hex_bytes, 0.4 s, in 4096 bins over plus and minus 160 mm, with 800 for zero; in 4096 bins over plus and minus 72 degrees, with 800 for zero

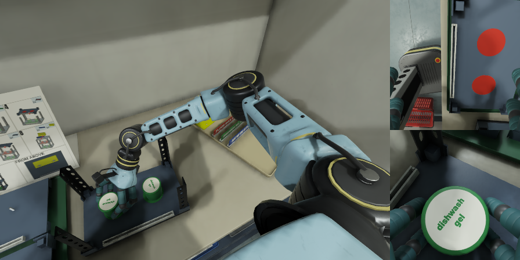R -244 538 213, -38 77 -51, -81 0 59, 56, tips 19 -36 131, 19 36 131, -19 36 131, -19 -35 131. L -485 387 -114, 8 100 4, -49 0 87, 112, tips 19 66 131, 19 -66 131, -19 -66 131, -19 66 131. Base. Head -39 46. Camera 1443, 0 72 69, 100 0 0

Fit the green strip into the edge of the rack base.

8887FD74E7F97FF80C7878008008008007ED800800800800800800800800800800800800800000800800800800800800800800800800800800800800800800800
